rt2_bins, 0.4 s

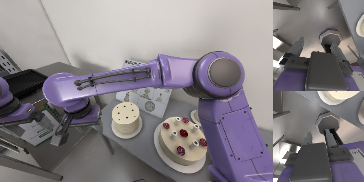R 346 111 242, 0 0 -100, -10 -100 0, 48. L 399 339 242, 0 0 -100, 0 -100 0, 94. Base. Camera 134 -18 592, 76 -17 -63, -21 -98 0

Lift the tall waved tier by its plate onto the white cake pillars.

0 150 92 117 156 128 134 223 143 88 116 91 127 130 109 128 128 128
